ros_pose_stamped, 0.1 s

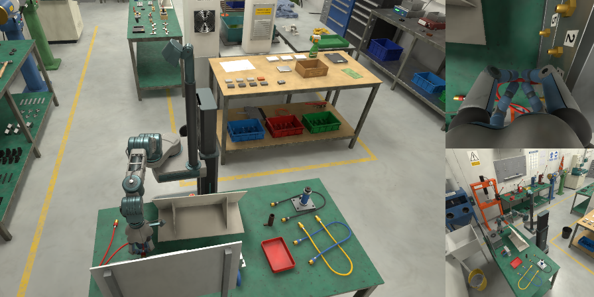R 224 647 119, -1 8 -100, 70 71 5, 15, tips 0 -16 156, 18 0 157, 0 18 157, -16 0 156. Base. Camera 79 1365 1271, -19 -73 -66, -98 22 4
pose: {position: {x: 0.2237, y: 0.6470, z: 0.1192}, orientation: {x: -0.377, y: -0.926, z: -0.034, w: 0.017}}
gripper: {position: 0.0152}
thumb: {thumb_x: 0.0000, thumb_y: -0.0163, thumb_z: 0.1565}
index: {index_x: 0.0177, index_y: 0.0000, index_z: 0.1572}
middle: {middle_x: 0.0000, middle_y: 0.0178, middle_z: 0.1569}
ring: {ring_x: -0.0156, ring_y: 0.0000, ring_z: 0.1563}
base: {forward: 0.0000, left: 0.0000, turn_left: 0.000}

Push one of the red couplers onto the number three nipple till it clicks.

pose: {position: {x: 0.2241, y: 0.6526, z: 0.1189}, orientation: {x: -0.377, y: -0.926, z: -0.034, w: 0.017}}
gripper: {position: 0.0000}
thumb: {thumb_x: 0.0000, thumb_y: -0.0103, thumb_z: 0.1535}
index: {index_x: 0.0057, index_y: 0.0000, index_z: 0.1512}
middle: {middle_x: 0.0000, middle_y: 0.0058, middle_z: 0.1509}
ring: {ring_x: -0.0056, ring_y: 0.0000, ring_z: 0.1513}
base: {forward: 0.0001, left: 0.0000, turn_left: 0.000}
